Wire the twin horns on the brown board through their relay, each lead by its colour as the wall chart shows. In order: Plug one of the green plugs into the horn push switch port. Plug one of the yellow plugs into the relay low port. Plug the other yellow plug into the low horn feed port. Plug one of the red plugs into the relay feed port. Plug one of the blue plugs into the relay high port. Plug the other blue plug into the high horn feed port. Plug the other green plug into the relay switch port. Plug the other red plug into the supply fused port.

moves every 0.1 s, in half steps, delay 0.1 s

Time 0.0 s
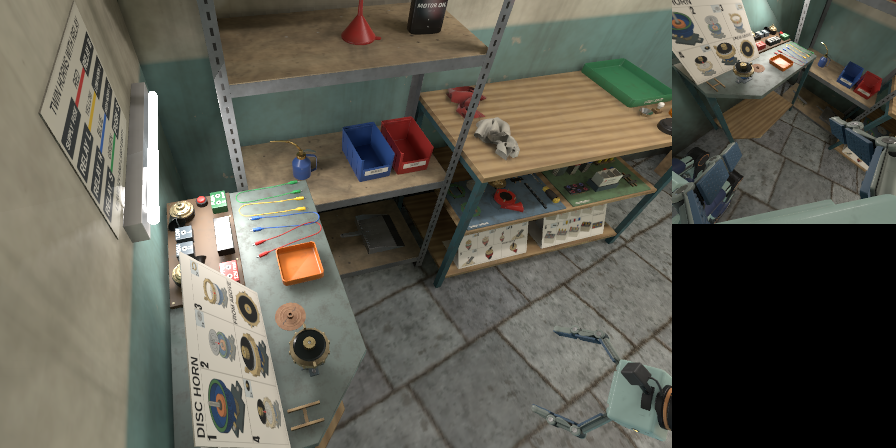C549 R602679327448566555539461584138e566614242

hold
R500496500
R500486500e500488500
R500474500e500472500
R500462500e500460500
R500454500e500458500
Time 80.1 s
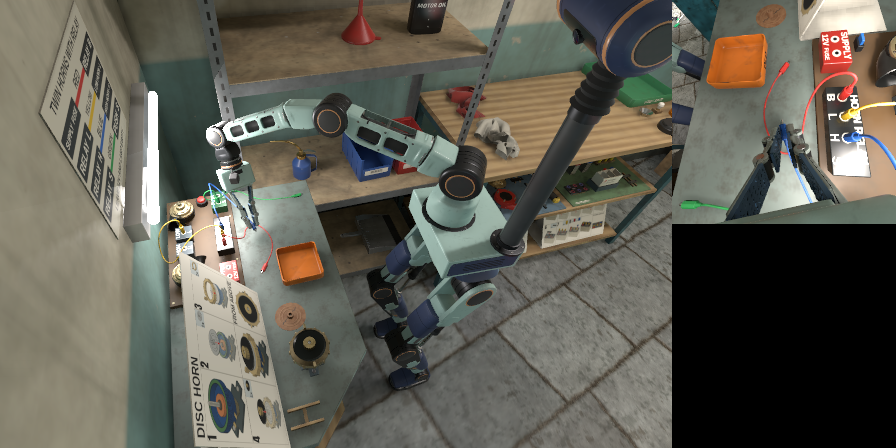C549 R438738462526587458415500447011e500645475

hold
hold
R497478498497494508500
R493456495494486515500
R486440493491478528500
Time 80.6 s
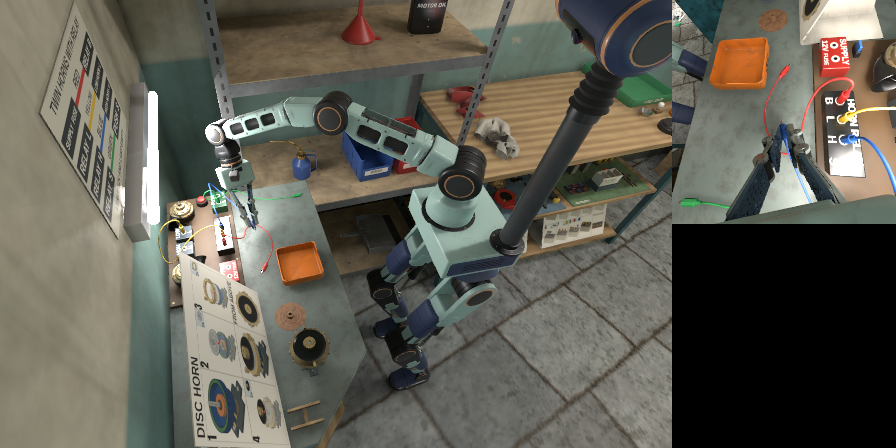C549 R437733461523587457418494443011e502641476

R476440489488468535500
R469444486486462541500
R464452482484458545500
R463458479486456549500
R460462480488456553500
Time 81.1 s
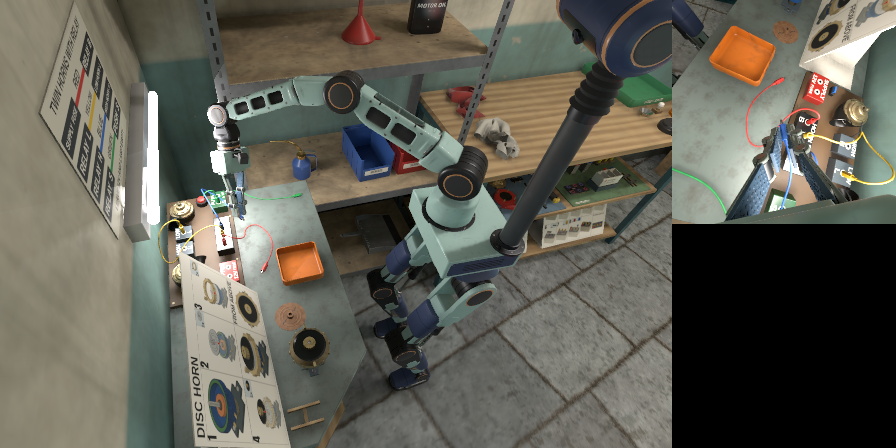C549 R429719457505587451452459422011e508629480

R460468480491456552500
R459472482491458552500
R458476480492458553500
R456478479495458557500
R455484477497460557500
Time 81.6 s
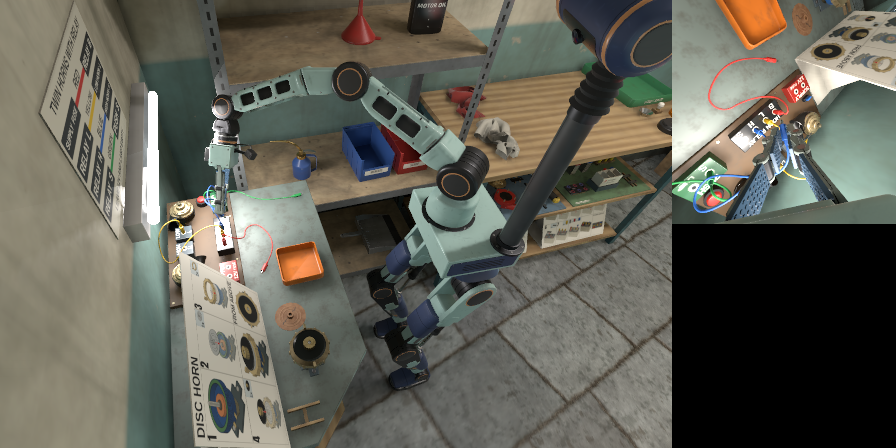C549 R418711451484580442511443418011e512627486

R451486476499460558500
R448492476501462559500
R447498475502466560500e502540536
R445510474503470558500
R446522472505472557500
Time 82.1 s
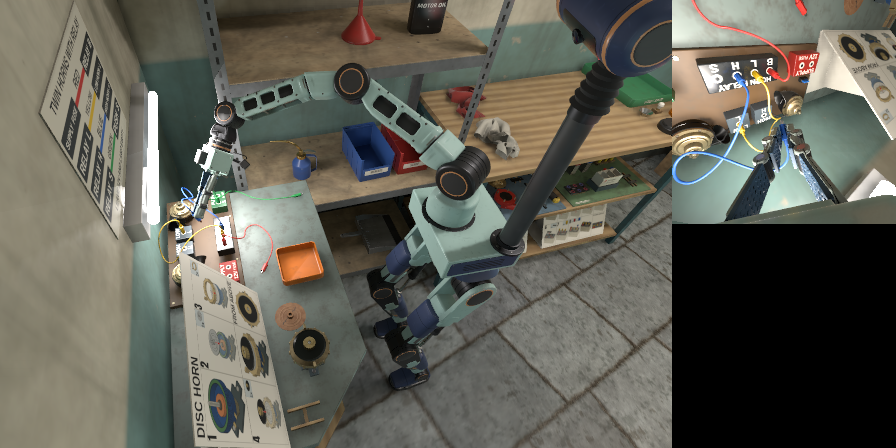C549 R404710444465567434563465431011e512636493

R449546475507476553500
R456564479510480548500
R470570487509486536500
R486568493509492523500
R495550497505498511500
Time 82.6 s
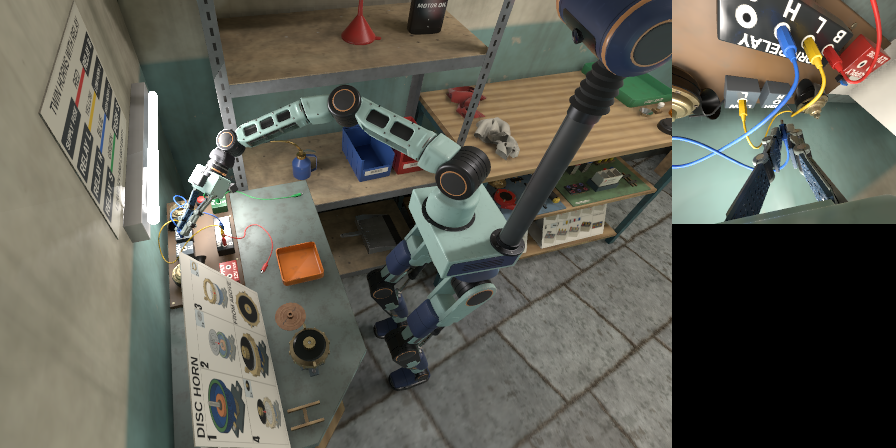C549 R394725439453556432582498442011e509655496

R500534500
R500516500500500500500
R500508500
hold
hold
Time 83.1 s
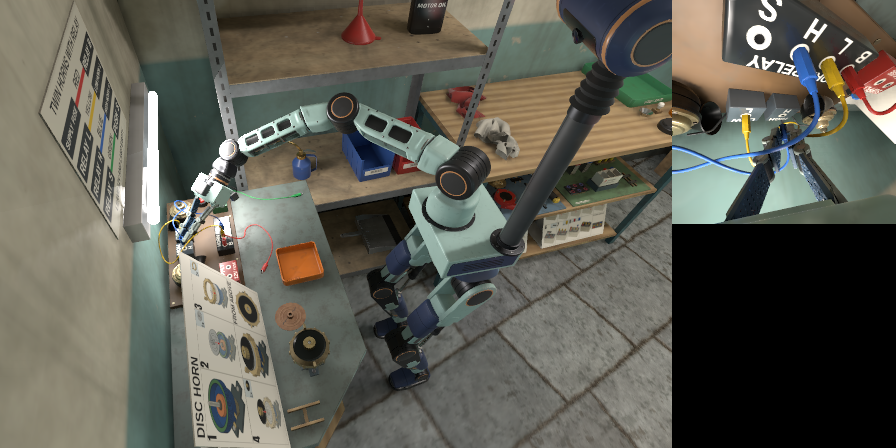C549 R394730439452556432582499442011e509659496

hold
hold
hold
hold
R501500496499500502500
R501502491498500503500
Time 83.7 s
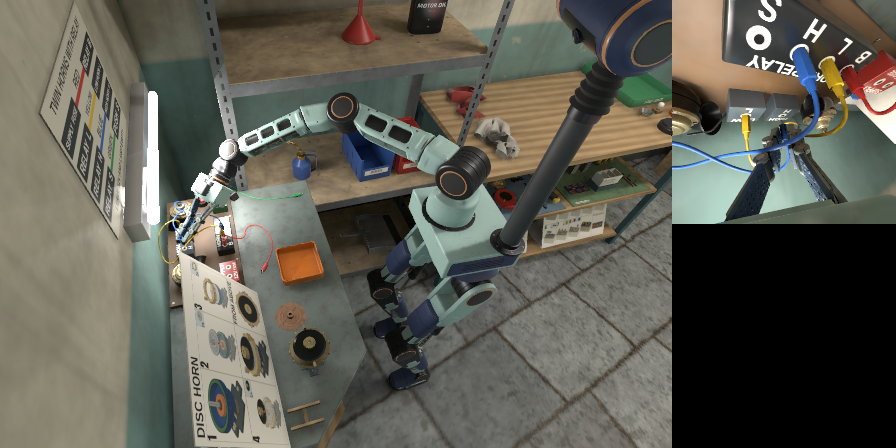C549 R394730439452556432582499442011e509659497

R500506493498500503500
R499510497
R500512500
R500512500
R500510500
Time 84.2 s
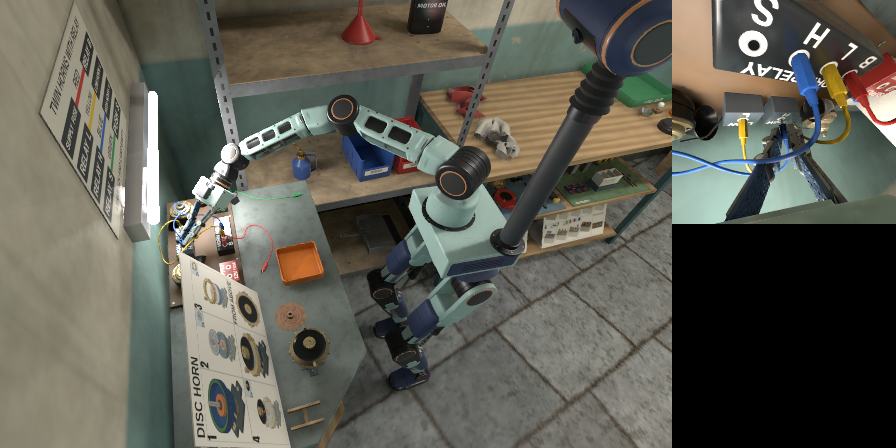C549 R394732438451554431582500442011e509661497

R500512500
R500514500
R500514500
R500518500
R500520500
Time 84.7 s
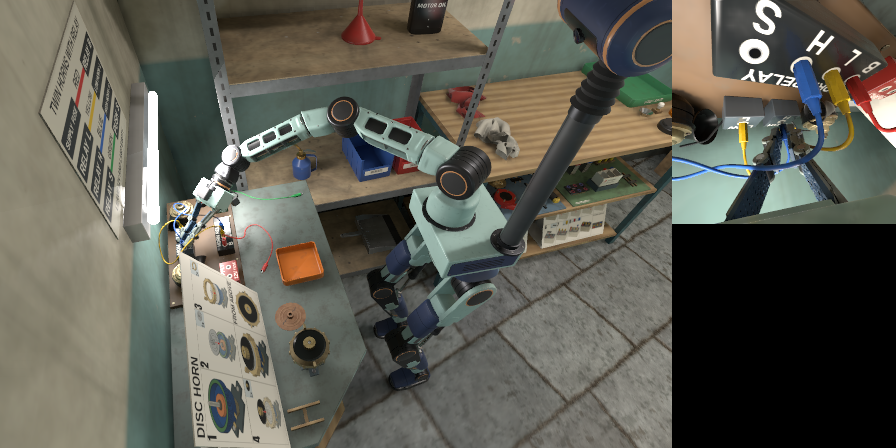C549 R394733438451553431582500442011e509663497

R500522500
R500524500
R500526500
R500526500
R502522501
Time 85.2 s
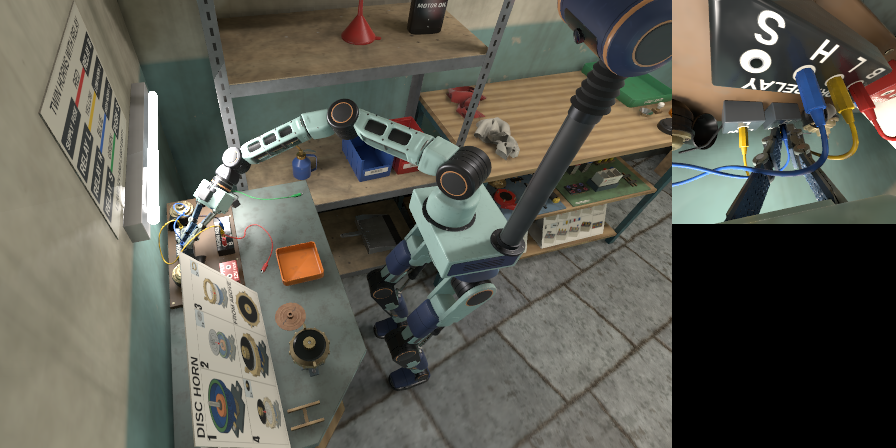C549 R394735438451553431582500442011e509664497

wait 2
R500514500
R500506500
R500500500
R500496500
hold
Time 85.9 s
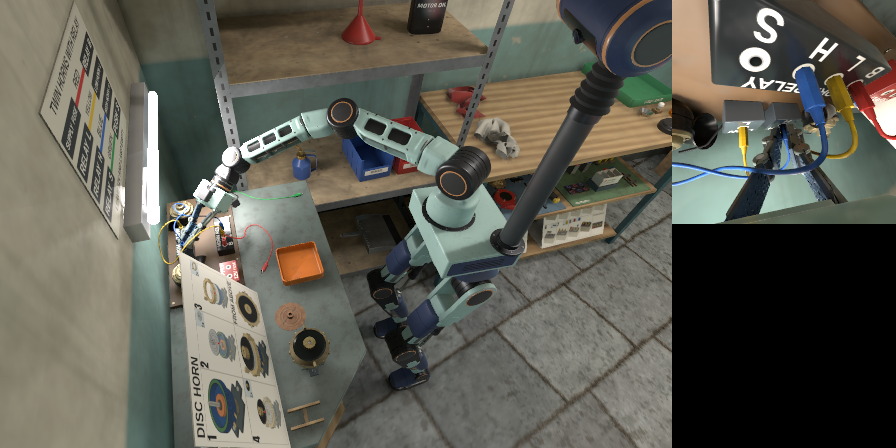C549 R394735438451554431582500442011e509663497

hold
R500496500500500500510
hold
hold
hold
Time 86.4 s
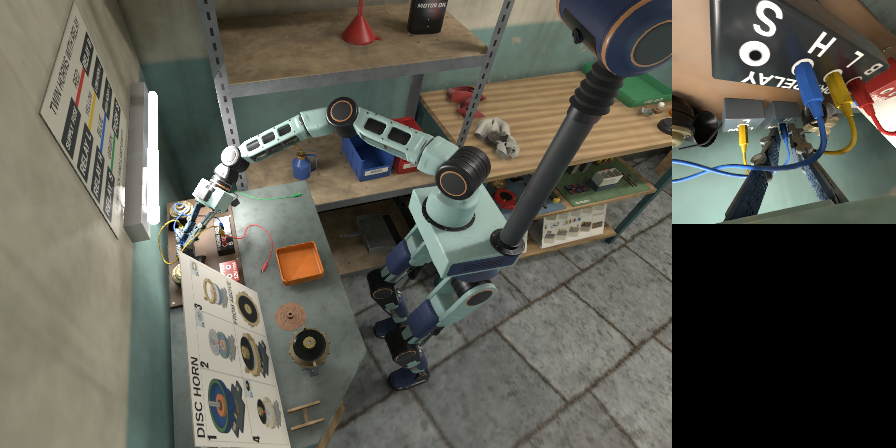C549 R394734438451554432582500442021e509662497

R507490507
R515472520
R527452538
R541436550
R550432559496506495500
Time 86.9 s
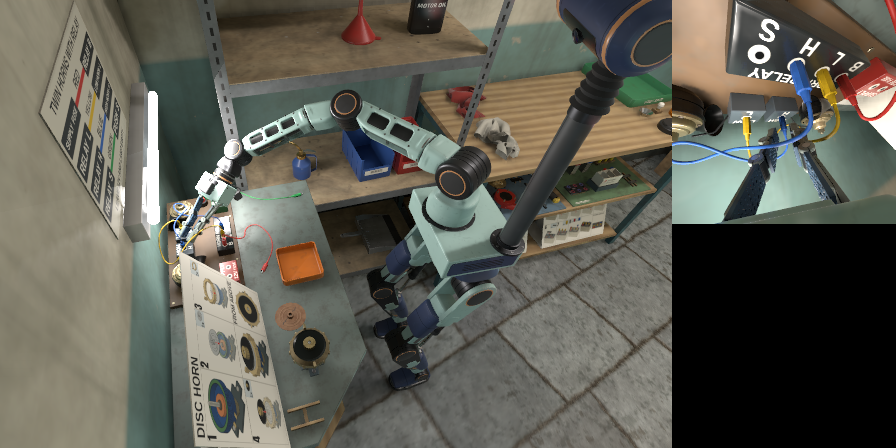C549 R398727444451554432581500442021e515654504

R553442556486520485500
R551456550478536475500
R545470541473546469500
R538480533471550465500
R536486529467554463500
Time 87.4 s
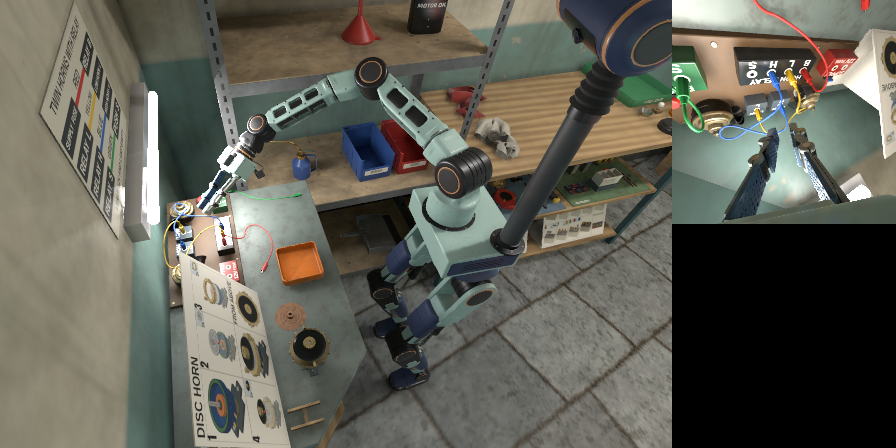C549 R411714457442554439558475423021e531636514

R533488526468554466503
R532492524466556464500
R530494523466556464500
R528496522469558467500
R528496519471560468500
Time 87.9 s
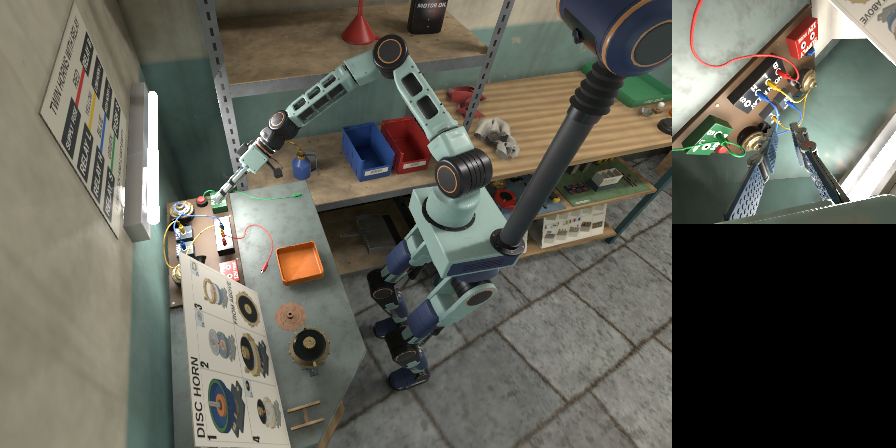C549 R420711465432559455500439421024e540620511

R529498518472560471500
R527498517472562473503
R526500518472566473500
R527500517473566476500
R526502515475566480500
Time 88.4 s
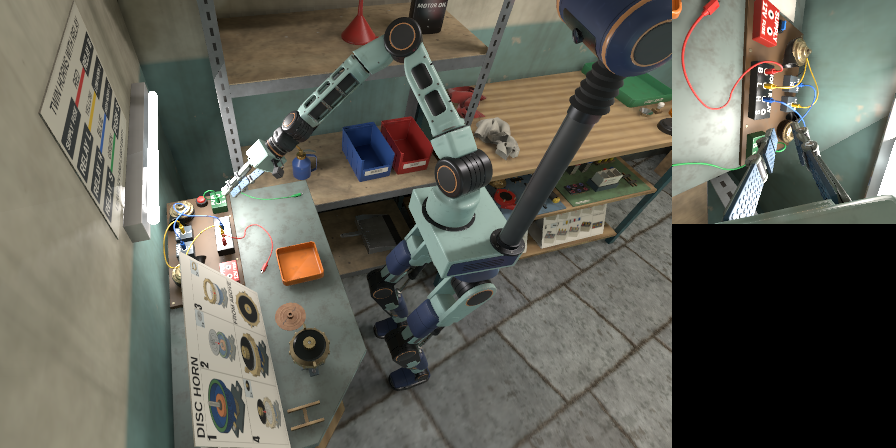C549 R427711470430568480443430457027e543607502

R526504518476570481500
R524504514479570485500e492482473
R524506514479572488500
R525506517480572494503
R524506514482574497500
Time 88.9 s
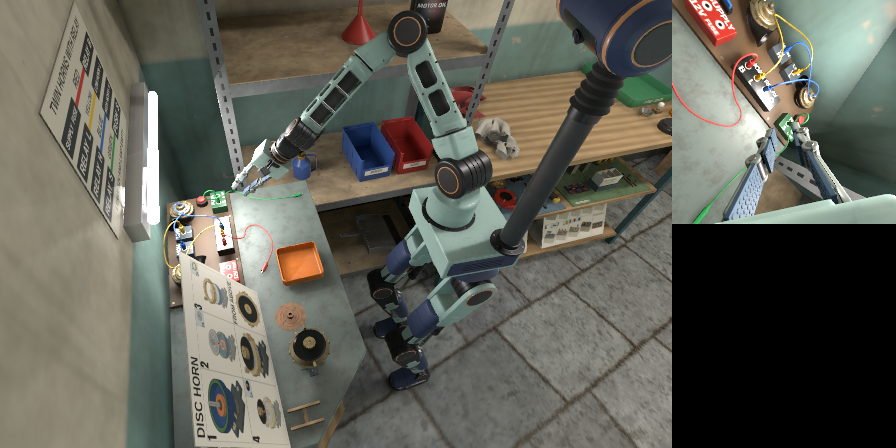C549 R435712475437577510425436519027e541602495

R523508513483574500500e471508485
R521508515482574505500e467514487
R521508515484574509500e465514483
R521508512486574513500e463516479
R520510514488574514500e462518478
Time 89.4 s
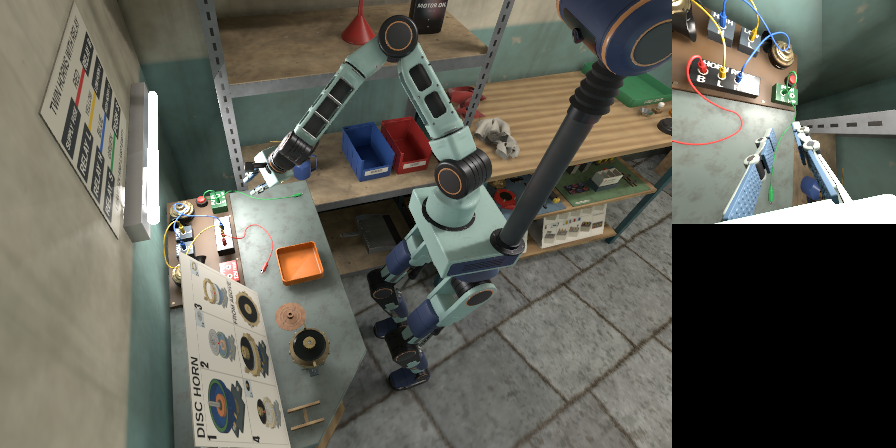C549 R441714478451579537461442571030e533605490

R520510516489574516500e460520480
R520510516487574518500
R520512516490574518500
R520512514494574520500
R520512514495574521500e461532483
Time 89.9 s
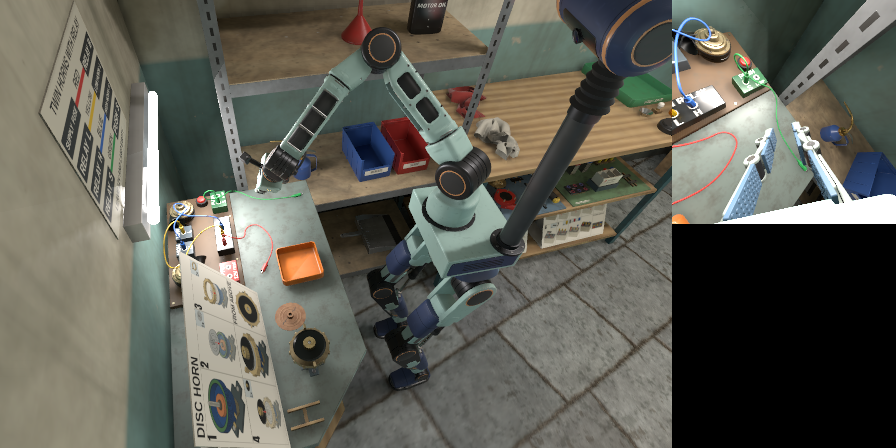C549 R447717483472578557526449582030e522611485

R519510515496572519500e465534488
R519512518498574520500e464534485
R517514517501574520500e465534483
R519514515504572519500e469536486
R517512517504572519500e471538490
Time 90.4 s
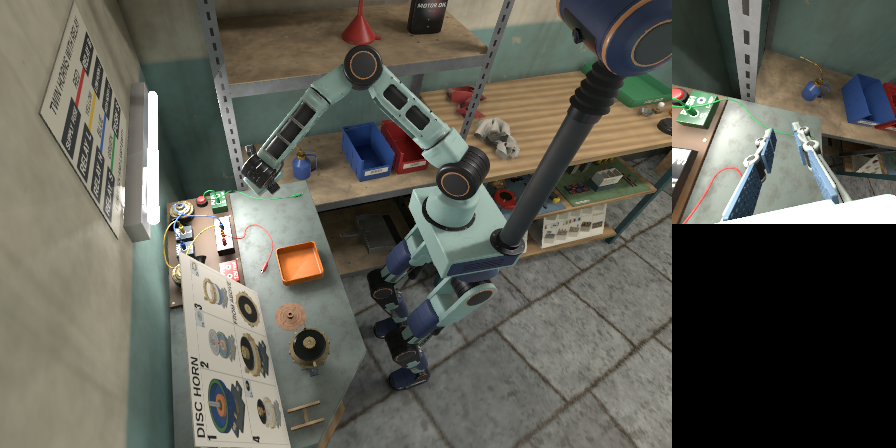C549 R452720487501576565581461544030e513620481

R519512518505574521500e473540493
R520514521509574518500
R520516521510574517500
R520518521510574517500
R522518520511572515500
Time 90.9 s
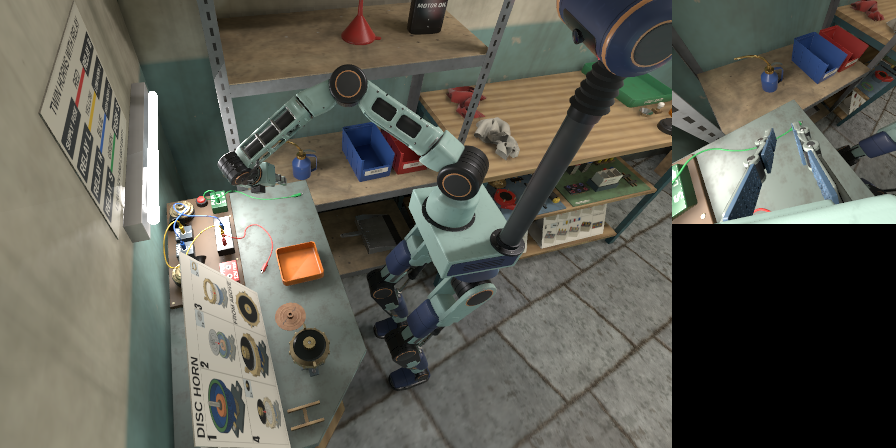C549 R457724492532574558595477477030e507631479

R523520523514572512500
R525524524516572509500
R526528525517570507500e483552500
R525530524517566507500e483546496
R520532521515556506500e489540495
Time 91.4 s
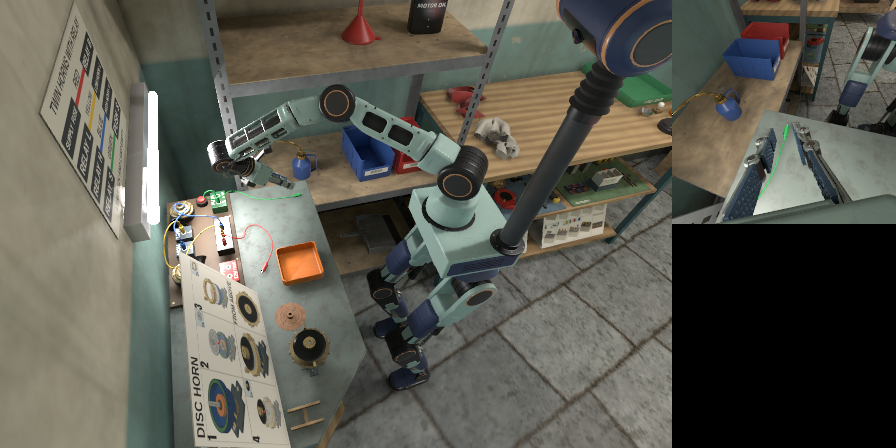C549 R464730498559572537560492420030e502644479

R513532516512540504500e491540499
R509528508506522502500
R505520503502510501500
R501510503502504501500
R499504502
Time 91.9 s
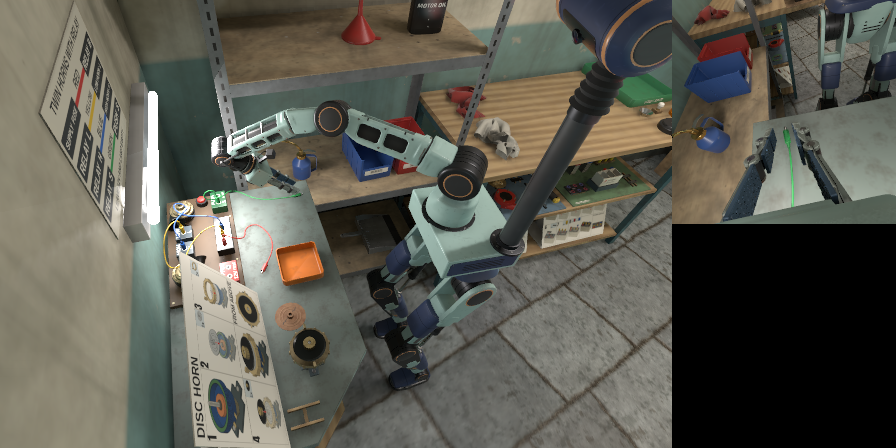C549 R466737501566571525536500407030e501652480

R500502500
hold
hold
hold
R504516501
R509532501497502501493
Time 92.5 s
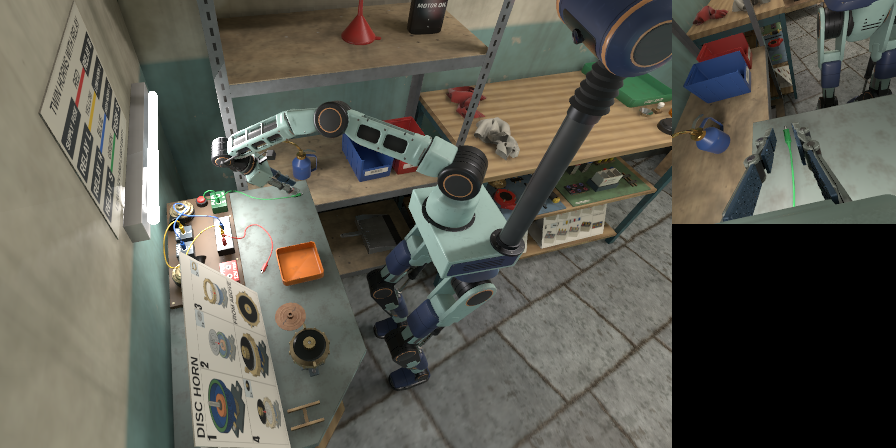C549 R466738502566571526536500407030e501652480

R509538501
R506532502
R502522501
R500512500
R500506500
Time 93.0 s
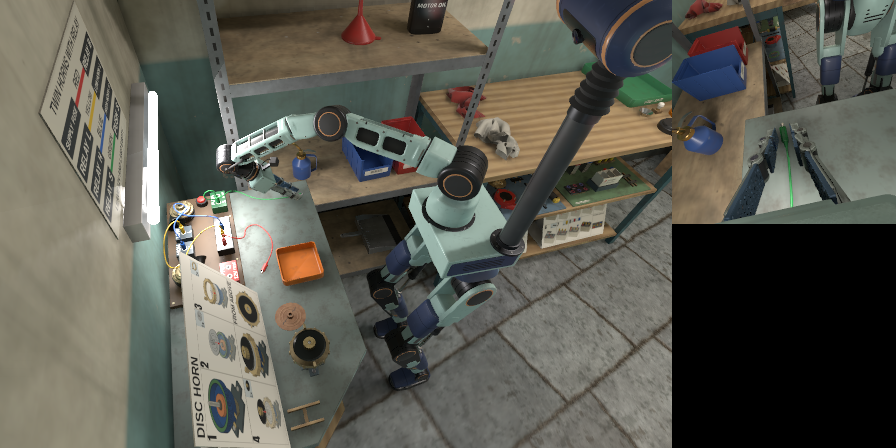C549 R468746502566571524535499406023e500656481

R500502500
R500502500500500500490
R500502500500500500490
R500502500500500500479
hold
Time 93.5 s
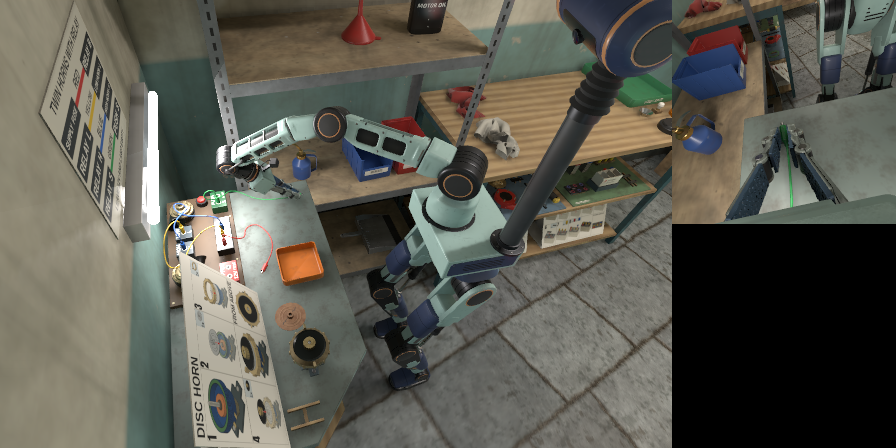C549 R468746502566571524535499406012e500656481

hold
hold
R500500500
R500492500
R500480500
R500460500
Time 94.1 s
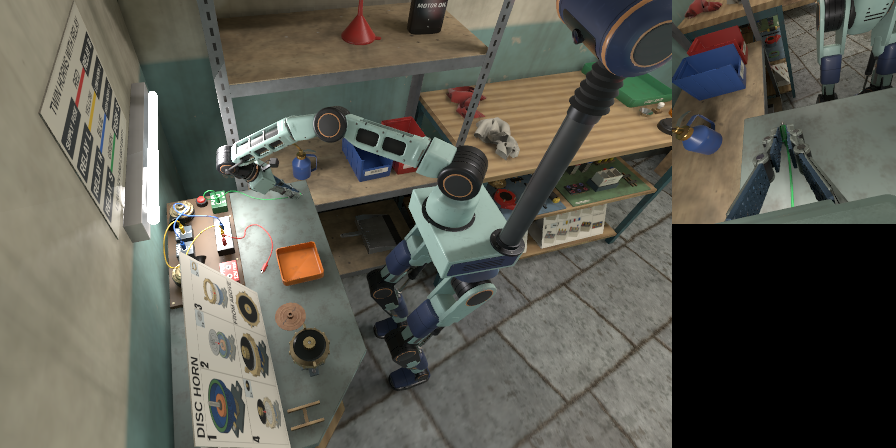C549 R468745502566571524535499406011e501655481

R500452500
R500466500
hold
hold
hold
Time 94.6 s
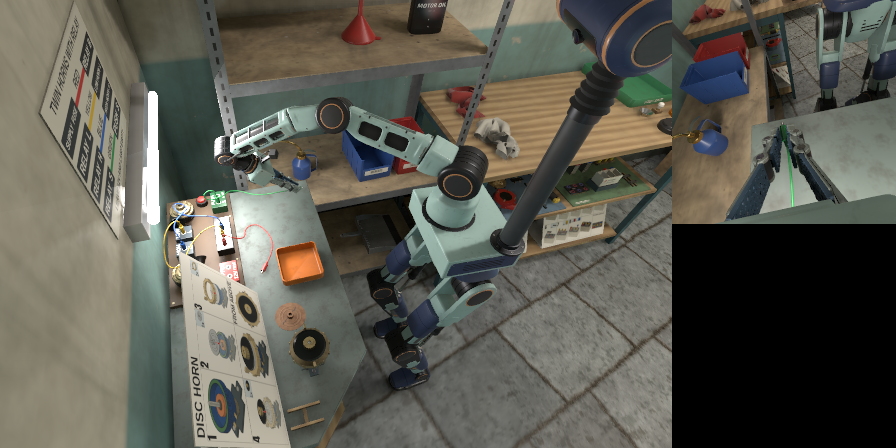C549 R468738502566571524535499406011e502650481

R495472497498500506500
R488446492498500513500
R472426481495500525500
R457426468488500535500
R445428460484502545500
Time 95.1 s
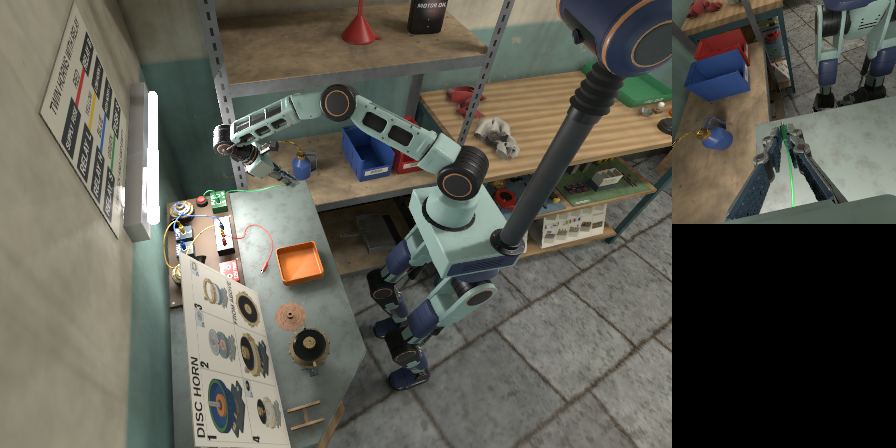C549 R464726499555580522535501407011e508633483

R441438455484502552500
R438450452482502554500
R434458452480502557500
R434466452479502558500
R435474450480502561500e572446530
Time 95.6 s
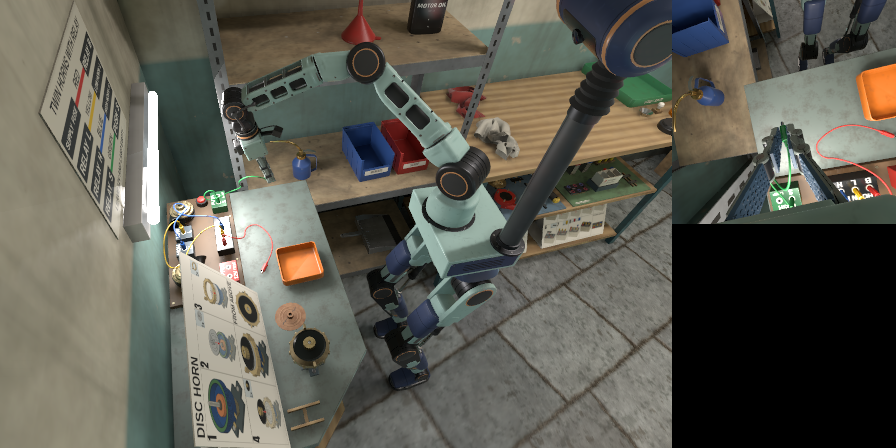C549 R447712486511599507533503406011e524611488

R432482448480502561500e565458525
R432492448479500558500e549468514
R427504447477500557500e530480506
R427520447479500556500e509496504
R433544453481500552500e484516506
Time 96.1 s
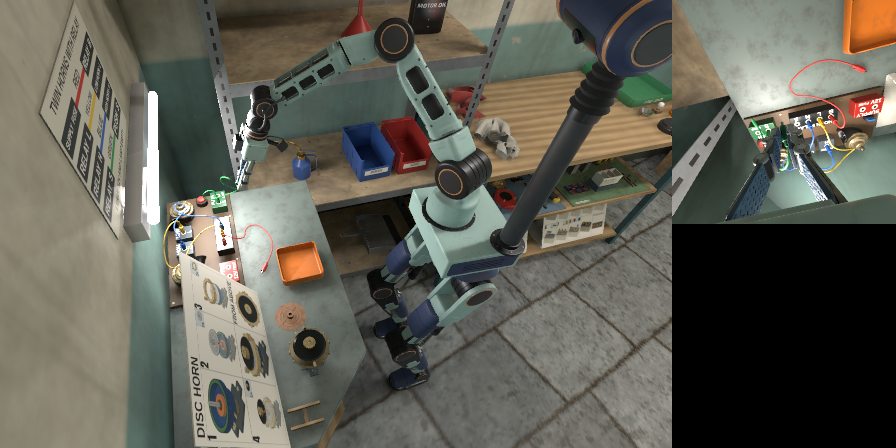C549 R429709472458590489530502405011e535604491

R444564459483500546500
R463574472486500534500
R481574485491500523500
R493556493496500512500e471538507
R498542499e481526504
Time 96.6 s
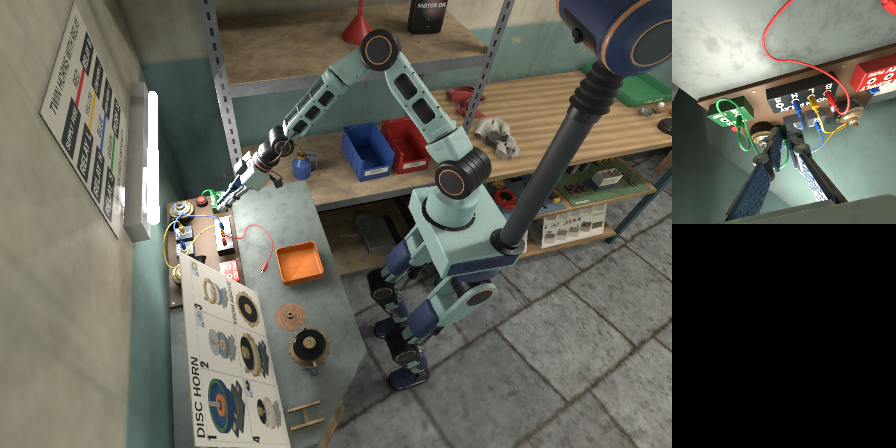C549 R418726464432570479529500404011e526614493

R499522502
R500510500500500500500
hold
hold
hold
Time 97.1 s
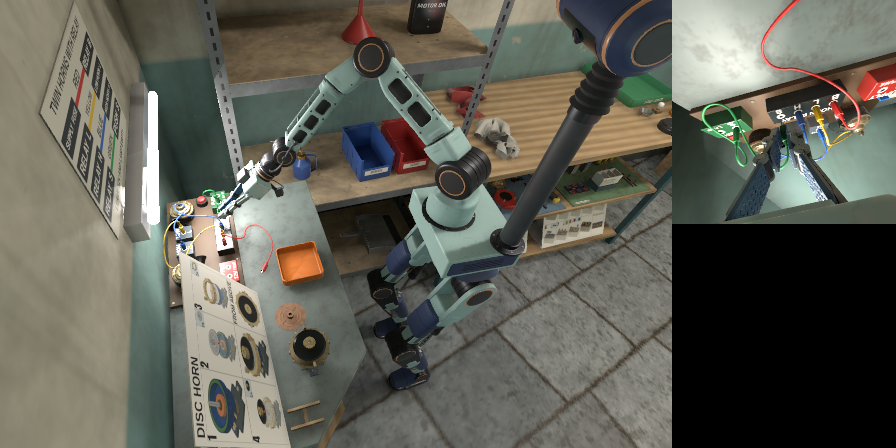C549 R418730464431570479529500404011e524616493

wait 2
R500506500
R500514500499500502500
R500516500
R500514500
R500512500
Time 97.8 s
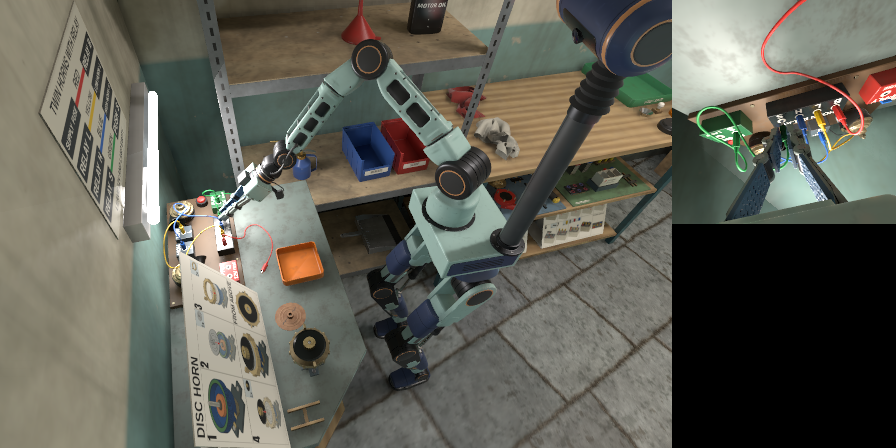C549 R418732464431569479529499404011e523618494

R500512500
R502514501
R502516501
R502518501
R502520501
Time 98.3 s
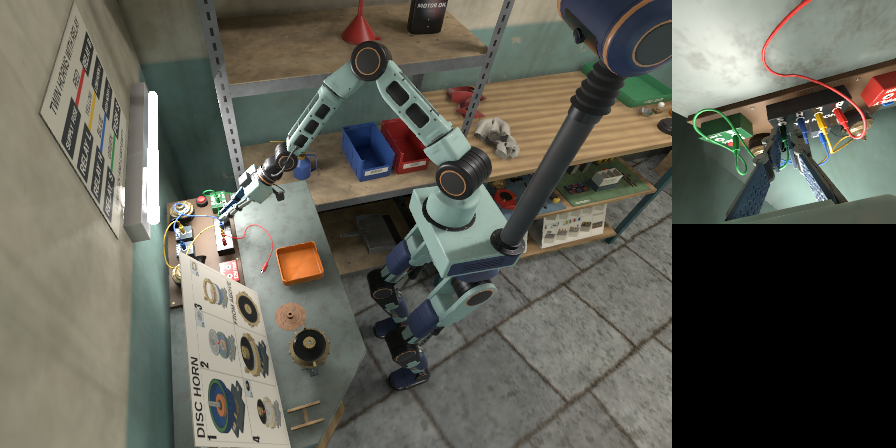C549 R418733464430568478529500404011e522619494

R503524499
R504526501
hold
hold
hold
R503510499
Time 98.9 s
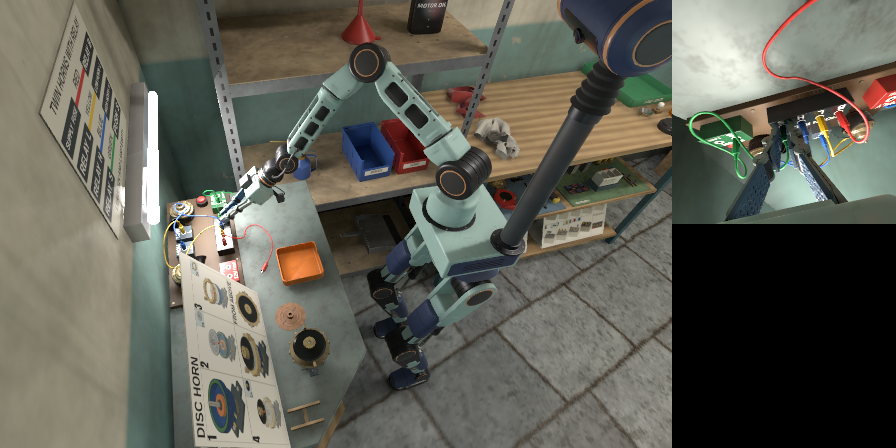C549 R418735464429567478529500404011e522620494

R500504500
R498498499
R498494499
hold
R498494499
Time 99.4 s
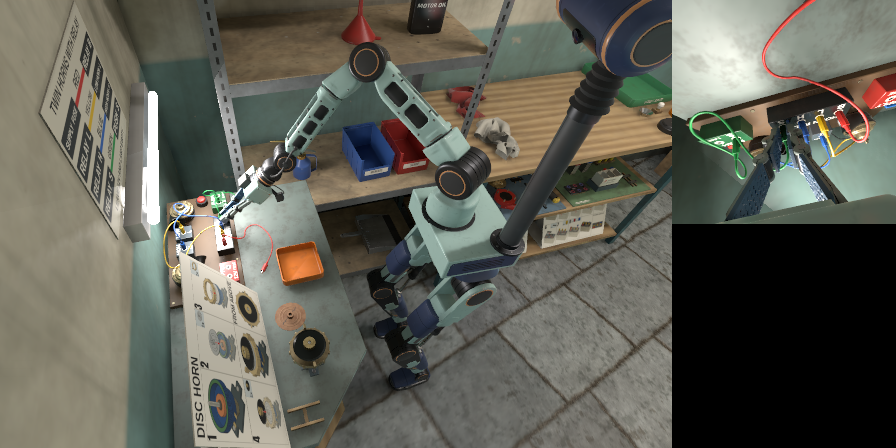C549 R418735464431570479529499404011e522619494

hold
hold
R500494500499500502510
hold
hold
hold
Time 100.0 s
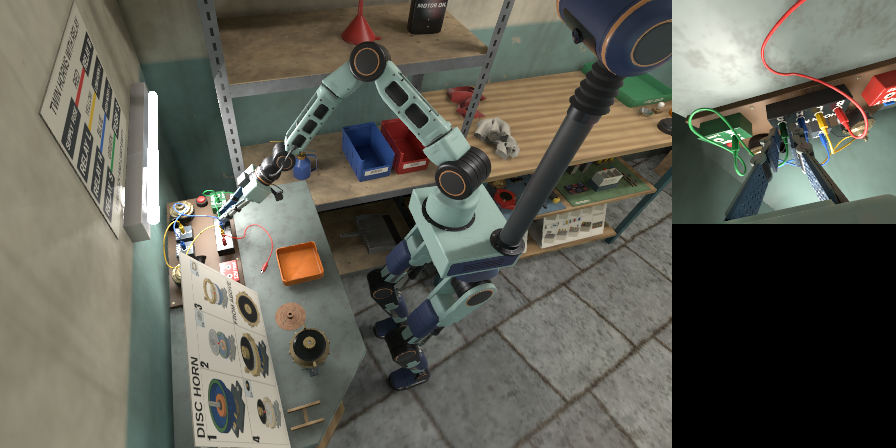C549 R417733464431569479529499404021e522619494

R509492501
R525472505
R540452506506496502500
R550440501514490505500
R549444492525478510500
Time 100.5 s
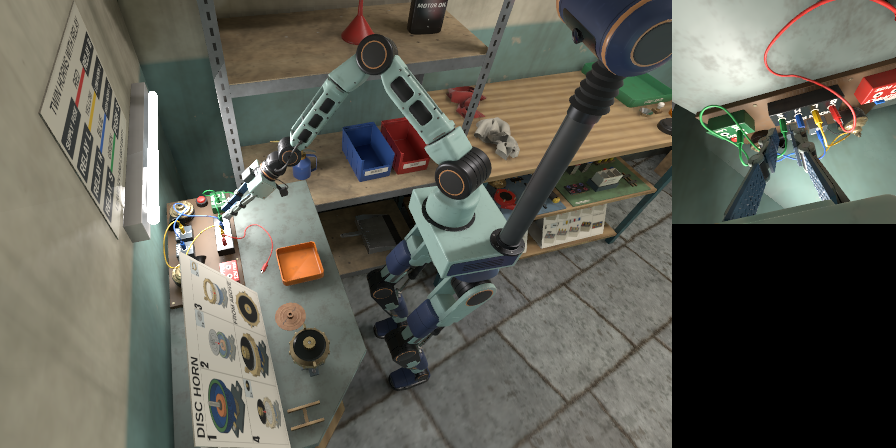C549 R424726465431569479531503405021e530609492

R540458488539464514500
R530472484547454516500
R526478479548450519500
R526482479548448521503
R525488478546450522500
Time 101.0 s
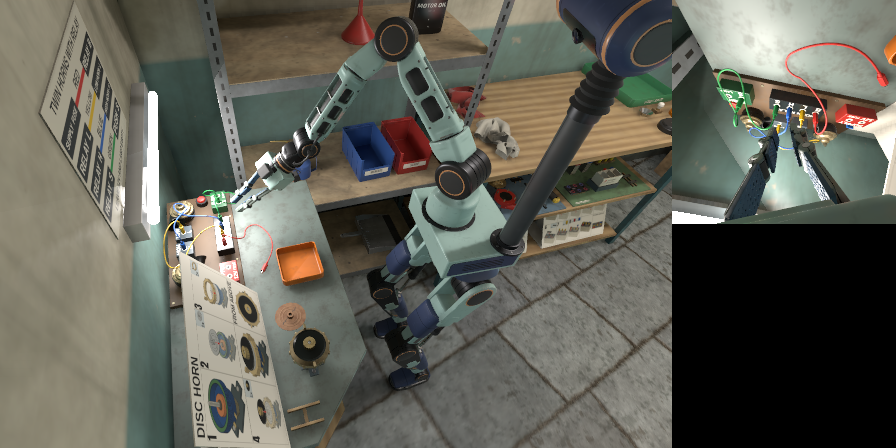C549 R434716461428566478559543431021e536598483

R524490475546448522504
R523494474546446522500
R521496473545444523500
R518500474542444524500
R518504474541444526503
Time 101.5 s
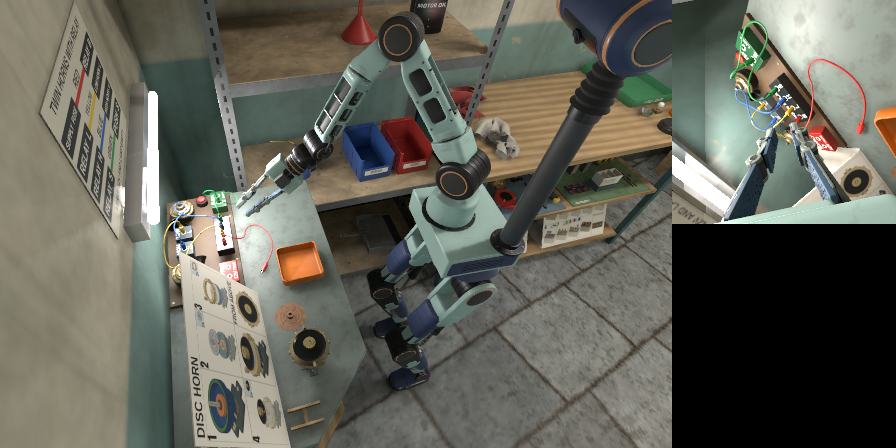C549 R440714454427561468566575491025e536596478

R517506475539444527500
R516506477539444527500
R514508476537444528500
R513510475536442529500
R511510476534442531500
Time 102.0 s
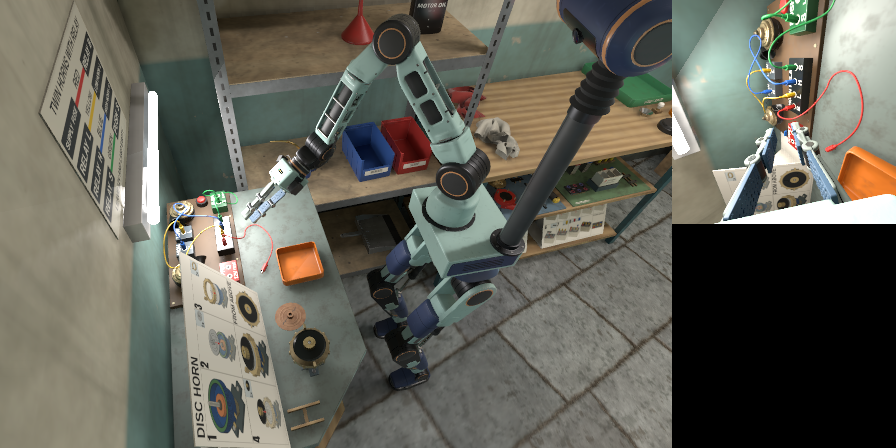C549 R444716448433556452533581548028e532599480

R513512477534440531503
R512514479532440532500
R510516478529440532500
R509516480529440532500
R509516480527440531500
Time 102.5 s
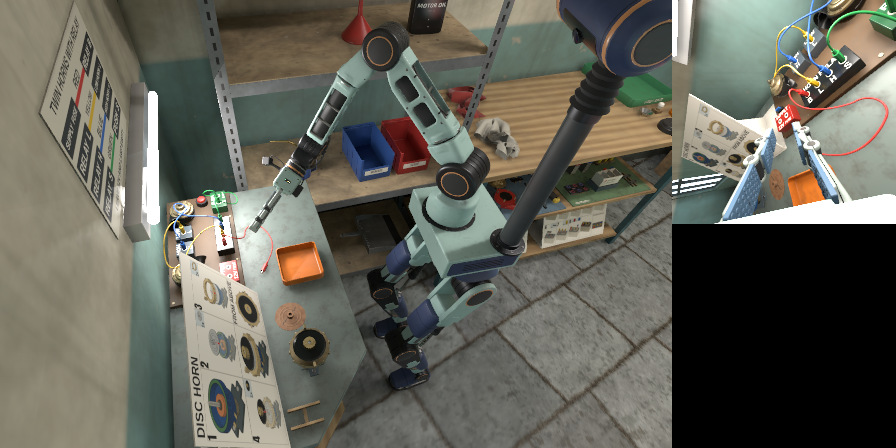C549 R447719441449555434474563573031e527605482

R508518478524438531500
R506520480524438531500
R506520480523438530500
R506522480520436531500
R505524482518436530500
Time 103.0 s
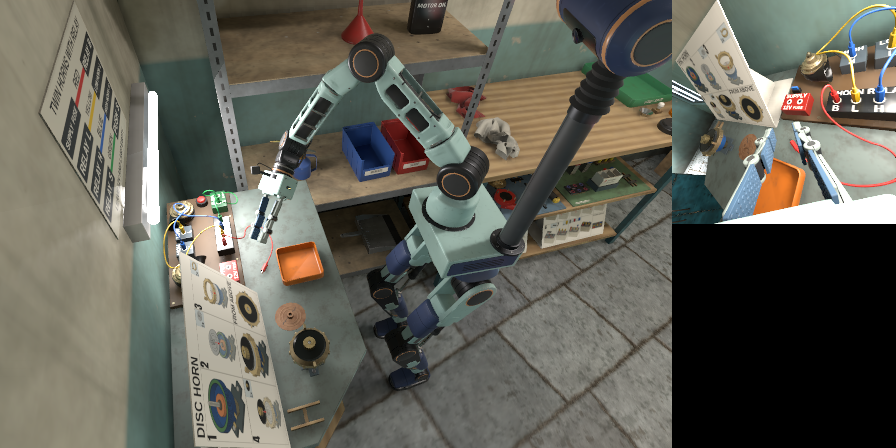C549 R450724436474560424420531551031e518613480

R505528482518434527500
R504532481517434524500
R503536485514438522500
R502534489512446518500
R503532492508458513500
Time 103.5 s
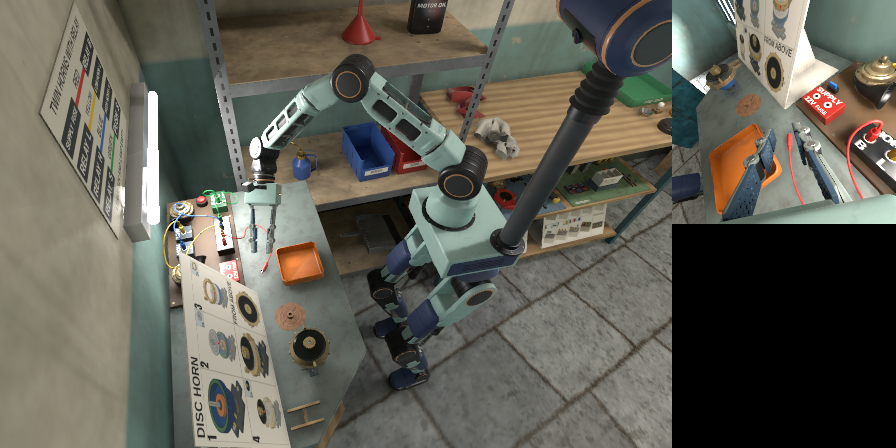C549 R451733431505568427400505498031e508623474

R502530494505476506500
R499522497503490502500
R498510499
hold
hold
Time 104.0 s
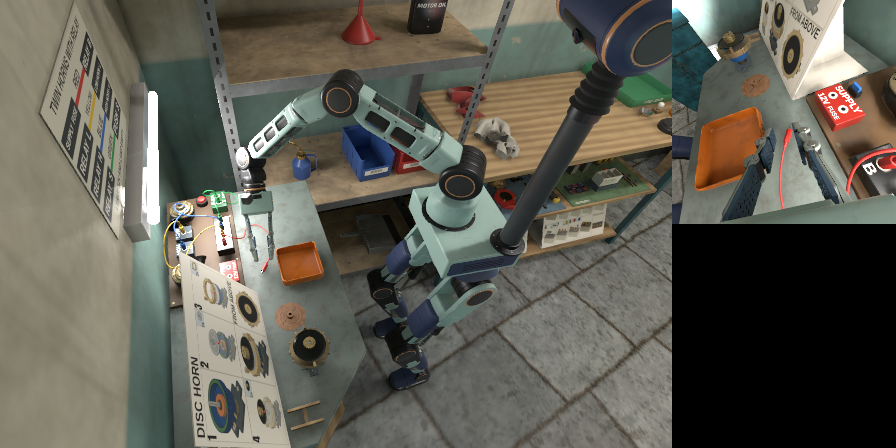C549 R451738430514571431402501481031e505628472

hold
hold
R499514494499502502497
R497530491499504502493
R497534493499502502500
R498528496
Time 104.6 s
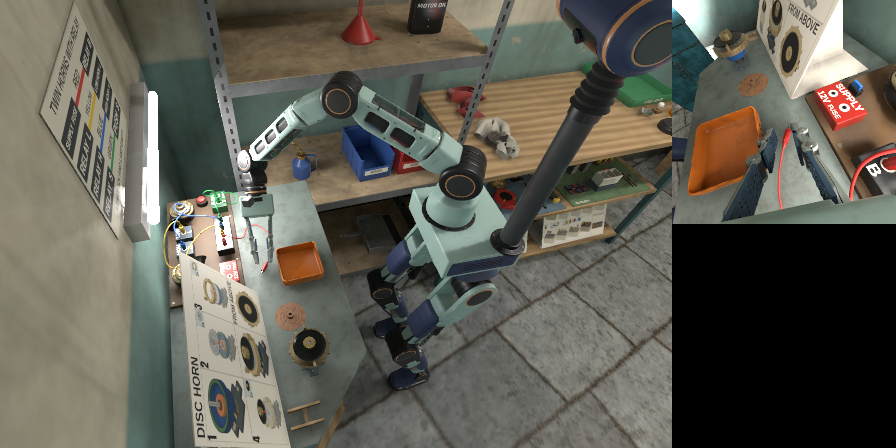C549 R451742429512571430401500483024e504631473

R500520500
R500512500
hold
hold
R500502500500500500476
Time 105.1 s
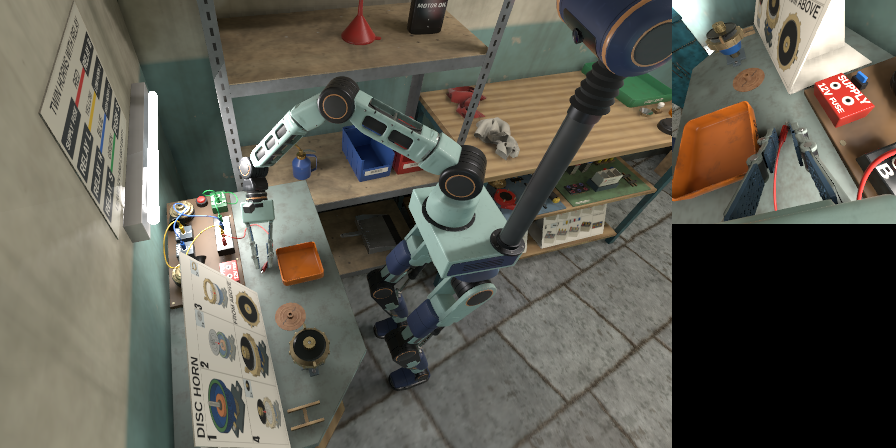C549 R451746429512570430402499483024e503633473

hold
hold
R498500499
R498498499
R500490500
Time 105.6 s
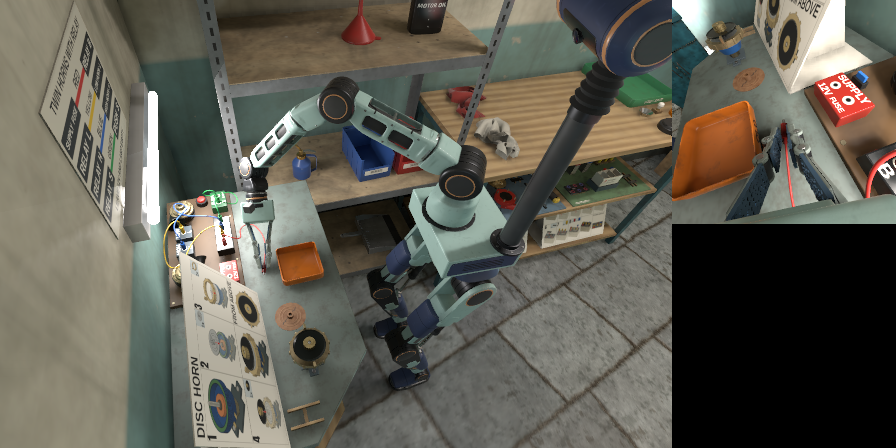C549 R451746429512570430402499483011e503633473

R500478500
R500462500
R500454500
R500468500
R500488500
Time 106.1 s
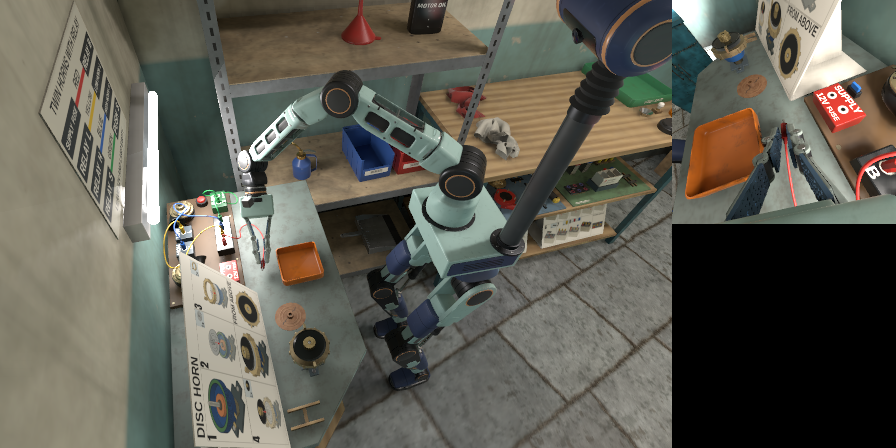C549 R450738429511571430401499483011e506627472

hold
R500500500
R500496500502500501500
R498480499506496509500
R498462496512488521500
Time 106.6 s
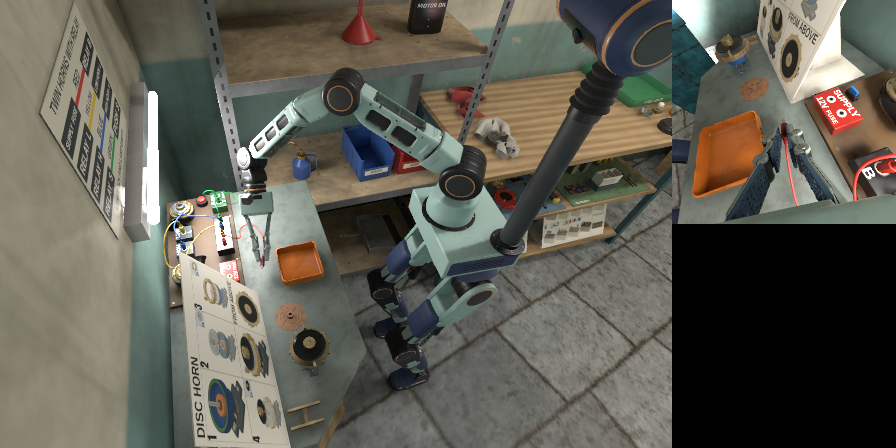C549 R450736429511571431402498482011e507624471

R495452494522480535500
R488450492531472546500
R484452491535466551500
R481460489537462552500
R479464488540460552500
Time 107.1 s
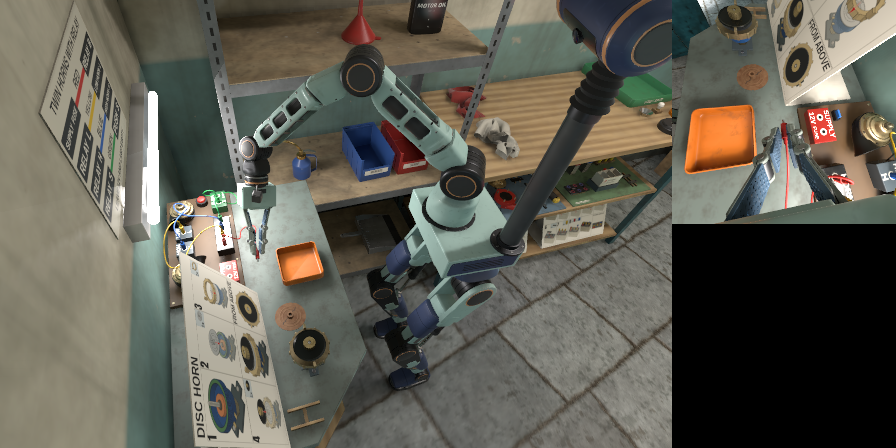C549 R448724427494587451415470456011e519603461

R479466488541458553500
R478470490540456552500
R475474490539456549500
R472476488540456547500
R470480487540454547500
